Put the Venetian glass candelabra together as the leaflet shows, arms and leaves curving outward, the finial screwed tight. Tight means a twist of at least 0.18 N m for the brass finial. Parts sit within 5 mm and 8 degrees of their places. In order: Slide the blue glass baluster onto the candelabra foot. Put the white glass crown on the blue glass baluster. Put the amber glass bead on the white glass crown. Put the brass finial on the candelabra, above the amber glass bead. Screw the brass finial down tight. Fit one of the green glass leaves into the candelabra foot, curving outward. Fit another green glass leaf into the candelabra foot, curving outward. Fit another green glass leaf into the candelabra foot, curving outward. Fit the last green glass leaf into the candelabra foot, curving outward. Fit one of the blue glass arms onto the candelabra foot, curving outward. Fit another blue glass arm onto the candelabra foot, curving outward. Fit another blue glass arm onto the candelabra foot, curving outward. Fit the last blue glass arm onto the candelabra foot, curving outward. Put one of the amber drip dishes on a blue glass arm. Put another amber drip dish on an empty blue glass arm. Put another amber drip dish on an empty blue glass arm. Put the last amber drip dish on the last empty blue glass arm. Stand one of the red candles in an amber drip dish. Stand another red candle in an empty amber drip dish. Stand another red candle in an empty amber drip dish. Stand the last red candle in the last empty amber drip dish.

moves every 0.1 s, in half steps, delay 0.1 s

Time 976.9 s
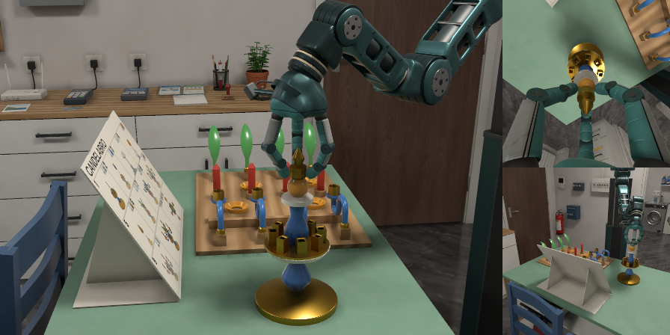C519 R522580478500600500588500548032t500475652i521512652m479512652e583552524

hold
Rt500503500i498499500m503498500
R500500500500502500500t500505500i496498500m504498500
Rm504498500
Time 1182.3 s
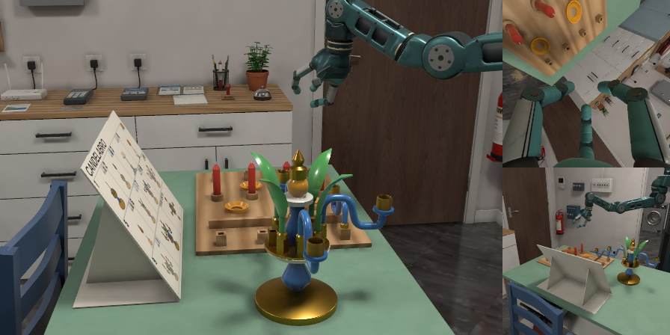C519 R537577611458570557456429555043t500470652i526515652m475515653e604545551

R480510474511464487500
R479510472511464487500
R479510470510464488500
R483512469510466488500
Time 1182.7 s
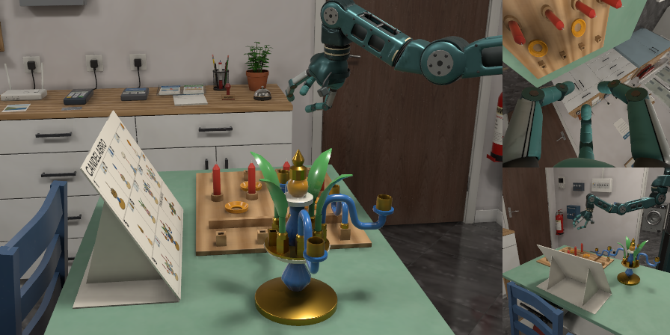C519 R533579605450570550438430536043t500470652i526515652m475515653e602547548

R485514469510466488500
R487514468509464486500
R489514468509464486500
R490514465509464484500
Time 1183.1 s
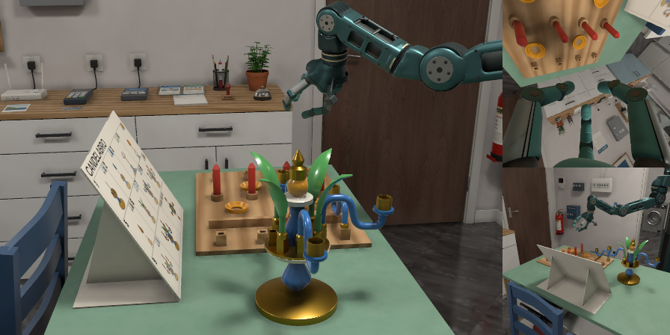C519 R529581598445572542425435514043t500470652i526515652m475515653e601549544

R492518465507466484500
R495518466507466484500
R496518466507466484500
R498518466506466482500
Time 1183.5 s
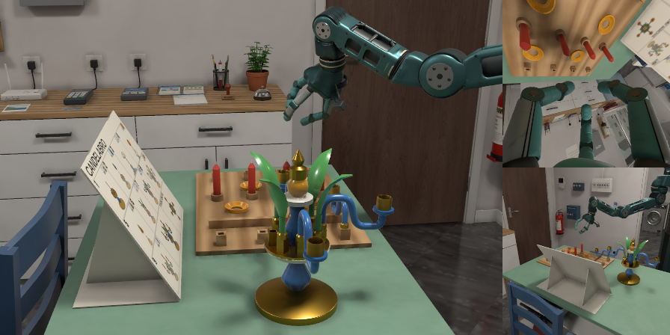C519 R528585591444577532418444491043t500470652i526515652m475515653e600552541

R500518465506466482500
R503520467506466482500
R505520468506466480500
R509520467506466480500
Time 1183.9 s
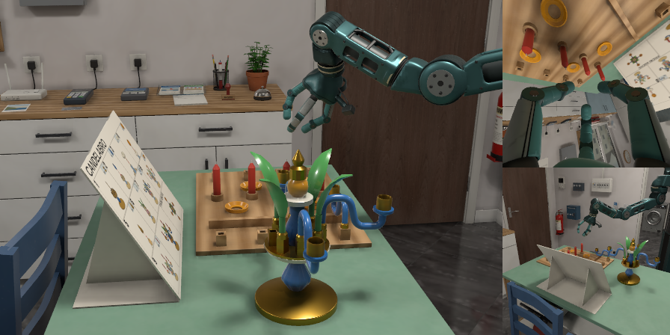C519 R528589584448583522416456468043t500470652i526515652m475515653e599555537

R511522467506468480500
R513522468503468479500
R516520470503468479500
R518522469503468477500
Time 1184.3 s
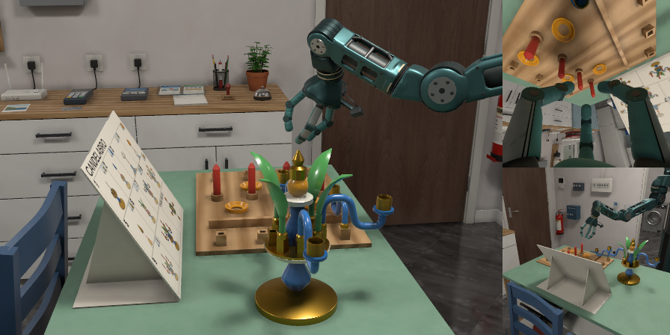C519 R531594577457589513421469448043t500470652i526515652m475515653e598558534

R520524469503468477500
R523522472503468477500
R527522473503470477500
R529524475503470475500
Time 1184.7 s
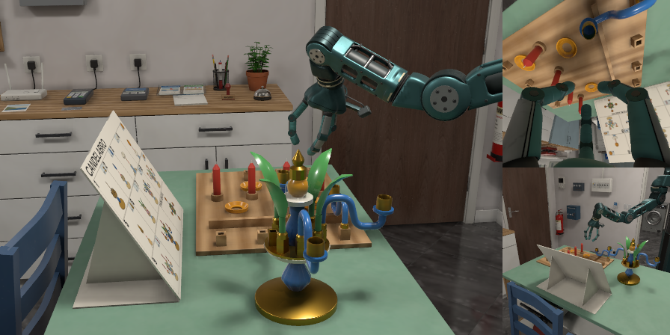C519 R535598571470595507431483430043t500470652i526515652m475515653e598561531

R530524477501470475500
R534528478500470473500
R537530481500472473500
R540532485499476476500
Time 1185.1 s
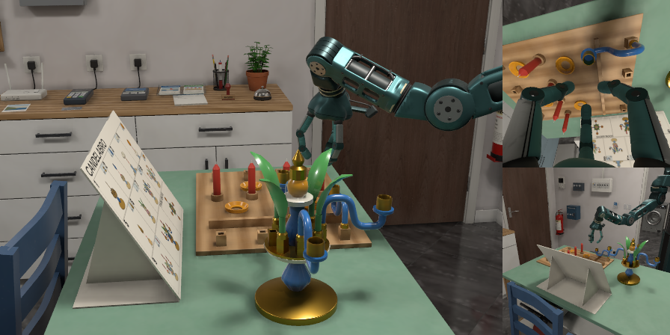C519 R543604566487599502445495416043t500470652i526515652m475515653e599565528

R537532490497480478500
R526530496499484486500
R515524503498488492500
hold
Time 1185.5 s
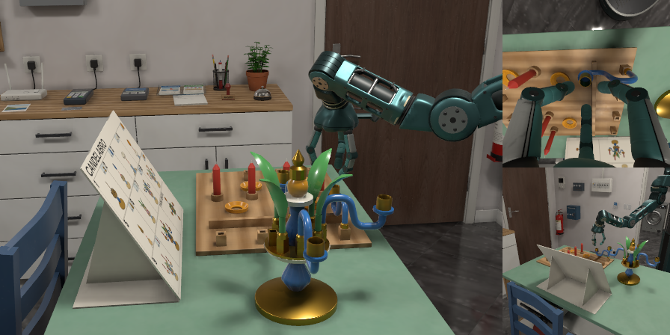C519 R549610564499600500457500410043t500470652i526515652m475515653e601570526

R502504502500498500500
hold
R500500500
hold
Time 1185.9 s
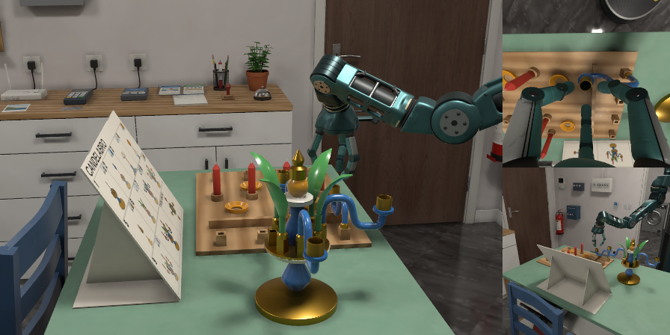C519 R550611564500600500459500409043t500470652i526515652m475515653e602571526

hold
R498518502
R498536502
R500546502
R500544500
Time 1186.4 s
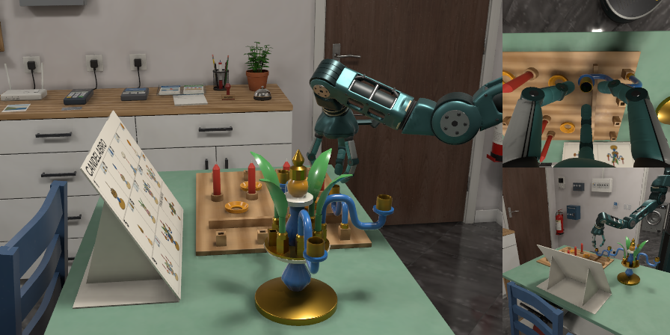C519 R550615565500600500459500409043t500470652i526515652m475515653e603572526

R500536500
R500524500
R500510500
hold
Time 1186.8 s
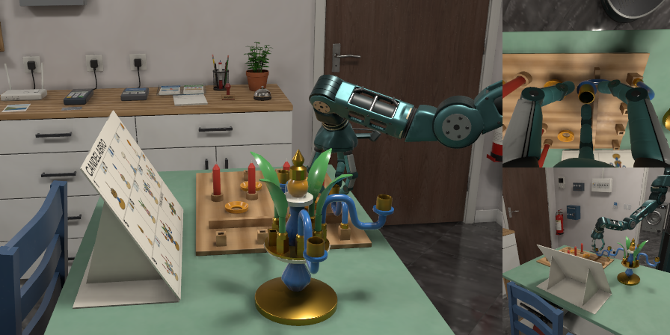C519 R550622565500600500458500409043t500470652i526515652m475515653e603573526

R500500500
hold
Rt500503500i498499500m503498500
Rt500505500i496498500m505497500
hold
Rt500505500i496498500m505497500
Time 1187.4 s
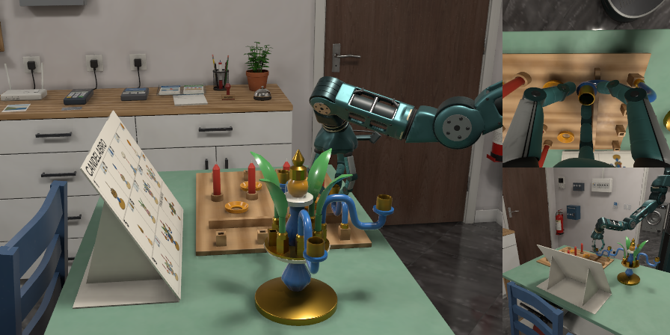C519 R550623565500600500458500409036t500473652i524514652m478513653e604574525

Rt500505500i496498500m505497500
Rt500505500i496498500m505497500
Rt500505500i496498500m505497500
Rt500505500i496498500m505497499
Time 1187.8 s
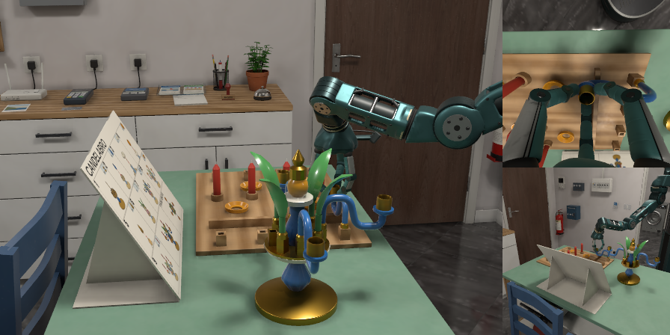C519 R550623565500600500458500409025t500479652i519511652m483510653e604574525

Rt500501500i499500500m502499499
Rt500509496i488493494m513493493
Rt500518490i477486485m524486484
Rt500525485i469482478m531482477
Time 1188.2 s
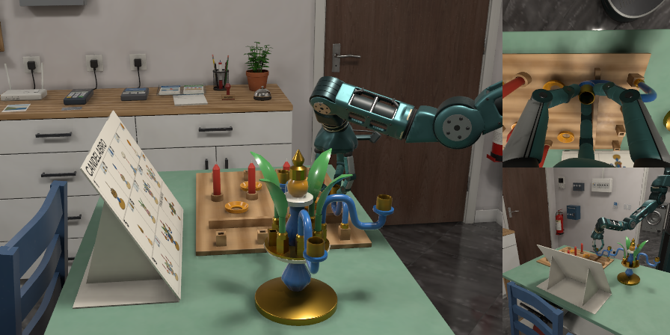C519 R550623565500600500458500409022t500481653i518510652m485509652e604574525

R500496500m529483478
R500482500m528484479
R500466500t500523487
R500456500
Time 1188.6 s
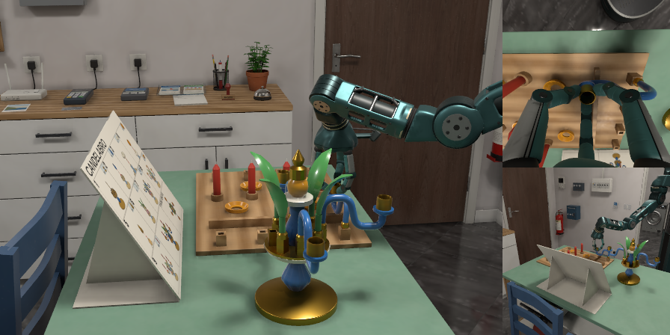C519 R549621565500600500458500409019t500482651i518510652m487508651e603573526

R500452502500498500500
R494442510498490498500
R484432520496480499500
R475428536496470501500
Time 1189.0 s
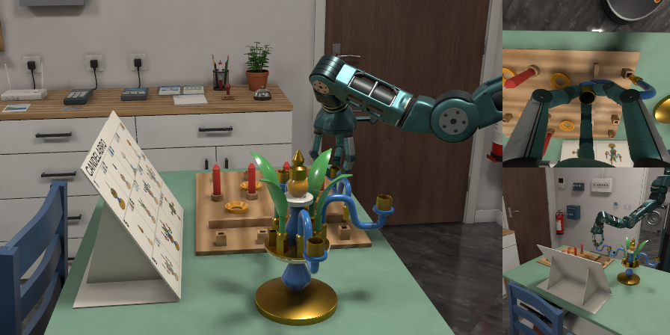C519 R549610566500600499463499407019t500482651i518510652m487508651e602571526

R470432550497464503500
R469436562499460506500
R468438569502460508500
R471442572504462507500
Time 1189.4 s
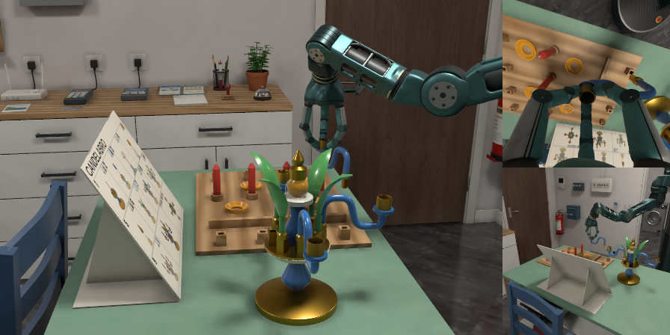C519 R542596576498600498488497401019t500482651i518510652m487508651e599559533

R471442574506462507500i470482478m528485480
R474444577508462508500
R475444581511462512500
R480444582513464513500
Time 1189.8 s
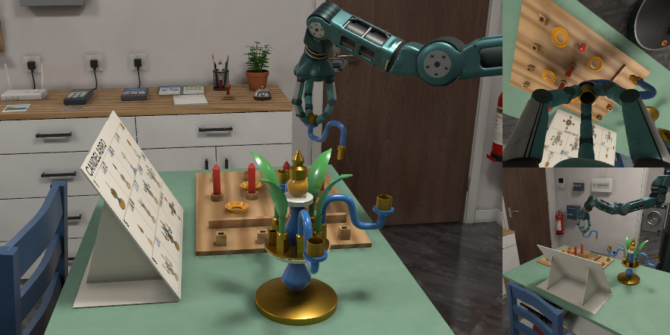C519 R537585592494600501515502401019t500482651i518510652m487508651e598546541

R483446582513466513500i470481478m528485480
R489458572511472512500m528485480
R494472557508478508500i470481477m528486480
R497486531505488505500i470481477m528486480
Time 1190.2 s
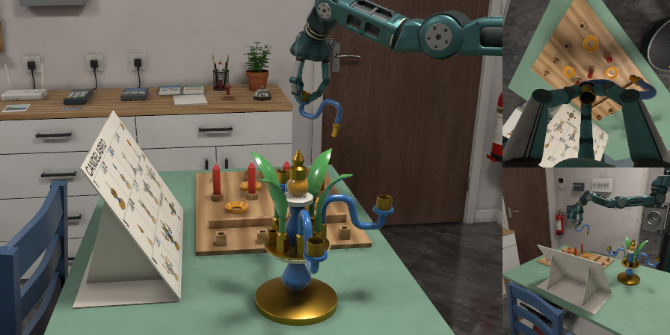C519 R534575608485599506536511407019t500482651i518510652m487508651e601534549

Ri470481477m528486480
Ri470481477m528486480
Ri470481477m528486480
Ri470481477m528486480
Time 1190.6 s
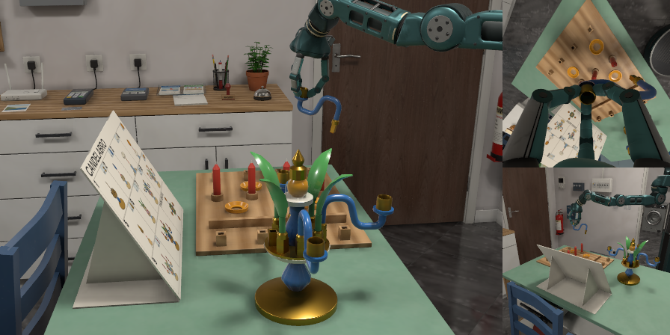C519 R533574610483598507539514409019t500482651i518510652m487508651e602530551

Ri470481477m528486480 B501500506
Ri470481477m528486481 B504500517
Ri470481477m528486481 B508500531
R497500497i470481477m528486481 B511500545
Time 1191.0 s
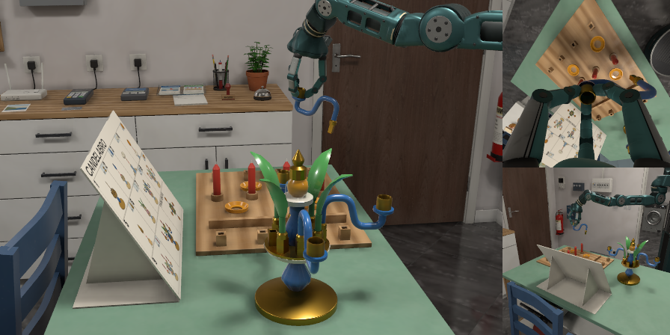C519 R530574608483598507541514410019t500482651i518510652m487508651e601531550

R495502497t501522487i470481477m528486481 B514501558
Rt501522487i470481477m528486481 B516501568
R497500497t501523487i470481477m528487481 B518501577
R499498496t501522487i470481477m528487481 B520502583
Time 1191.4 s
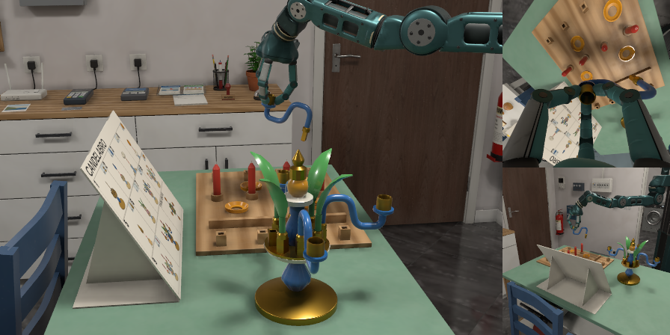C519 R509574587482598504554513417019t500482651i518510652m487508651e589531543

Rt501522487i470481477m528487481 B521502588
R500498498500498500500t501522487i470481477m528487481 B522502590
Rt501522487i470481477m528487481 B522502590
Rt501522487i470480477m528487481 B521502588
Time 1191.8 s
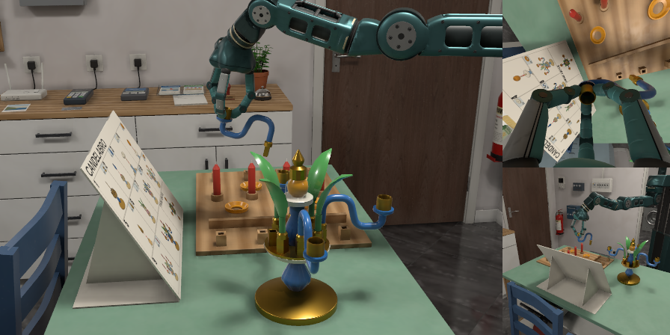C519 R485574551482598500572514432019t500482651i518510652m487508651e573531526

Rt501522488i470480477m528487481 B520502583
Rt501522488i469480477m528487482 B518502575
Rt501522488i469480477m528487482 B516502565
R502498502t501522487i469480476m528487481 B513502555
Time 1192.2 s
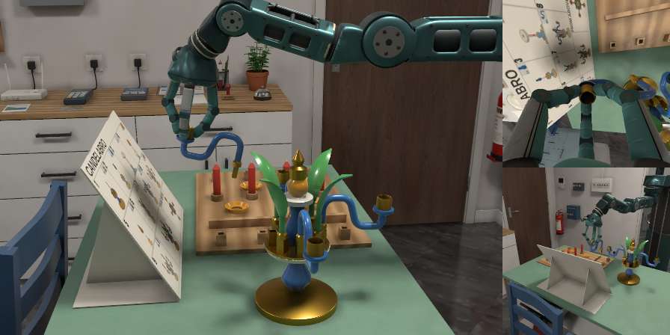C519 R470574513482598496585514449019t500482651i518510652m487508652e561531507

R503498503t501522487i469480476m528487481 B511501541
Rt501522487i469480476m528487481 B508501528
R503498505500502500500t501522487i469480476m528487481 B504501513
R502498508t501522488i469480476m528487481
